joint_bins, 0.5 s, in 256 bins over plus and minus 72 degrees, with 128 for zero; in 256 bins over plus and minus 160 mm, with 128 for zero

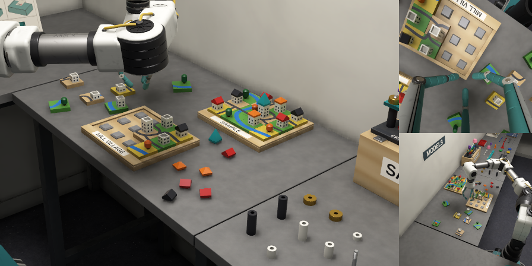R joints 102 52 -86 103 -84 98 142, 501 -195 102, -1 0 -100, 0 100 0, 35, tips 0 -24 199, 21 12 200, -20 11 200. Torso joints 278. Base. Camera -401 -1538 833, 56 67 -48, 77 -63 1

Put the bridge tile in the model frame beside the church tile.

128 97 126 102 126 126 132 51 128 128 128 128 128 128 128 128 128 128 128 128 128
